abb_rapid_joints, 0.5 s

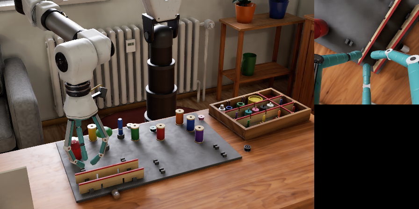R joints 77 68 -89 83 86 -78 21, 563 -567 916, 0 1 -100, 99 -11 0, 19, tips 0 -16 199, 13 8 199, -14 8 199. Torso joints 440. Base. Camera 1405 -830 1534, -77 44 -46, 50 87 -1
MoveAbsJ [77.2,68.4,-88.6,83.2,85.9,-78.2,21.3], vmax, fine, tool0;
g_MoveTo 19.4;
Set_thumb [0.0,-16.2,199.3];
Set_index [13.4,8.1,199.1];
Set_middle [-14.0,8.4,199.5];
Set_torso [439.5];
Set_base [0.0,0.0,0.0];

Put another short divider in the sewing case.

MoveAbsJ [76.8,68.1,-88.9,82.4,85.6,-77.8,21.9], vmax, fine, tool0;
g_MoveTo 20.1;
Set_thumb [0.0,-16.2,198.5];
Set_index [13.4,8.4,199.2];
Set_middle [-13.9,8.2,199.5];
Set_base [0.0,-0.1,0.0];
